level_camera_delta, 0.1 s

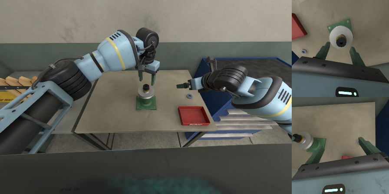R 229 355 390, -22 71 66, 95 0 31, 110. L 5 355 415, 0 100 0, -87 0 50, 63. Base. Head -2 50. Camera 560, 0 77 64, 100 0 0

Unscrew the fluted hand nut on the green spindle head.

R500500500 L500501500500498500497 B500500500
